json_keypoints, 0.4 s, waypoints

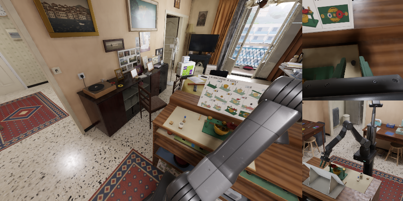R 683 -278 95, 73 1 -69, 1 -100 0, 34. Base. Camera -95 49 687, 68 47 -57, 57 -82 0
{"arm": {"points": [596.1, -279.2, 177.6, 682.9, -251.3, 95.0, 683.6, -305.2, 95.1]}, "base": [0.0, 0.0, 0.000]}

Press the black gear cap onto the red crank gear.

{"arm": {"points": [595.1, -278.6, 153.3, 682.1, -250.9, 70.8, 682.7, -304.8, 71.0]}}
